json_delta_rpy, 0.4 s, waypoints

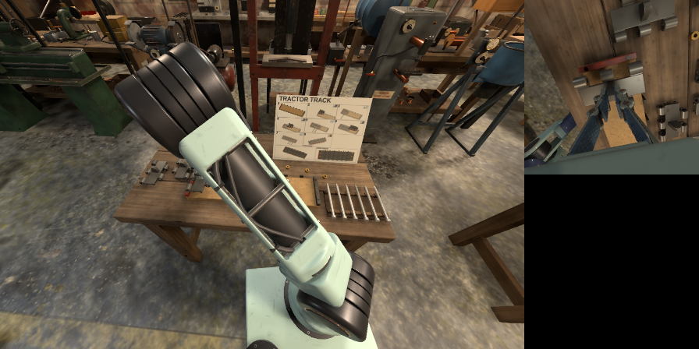R 468 344 106, -1 0 -100, 99 -15 -1, 13. Base. Camera -3 129 641, 64 -5 -77, -8 -100 0

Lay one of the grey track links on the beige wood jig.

{"arm": {"position": {"x": 1.8, "y": -6.1, "z": -0.5}, "rotation": {"roll": -0.2, "pitch": -0.1, "yaw": 0.0}, "grip": 0.00}}
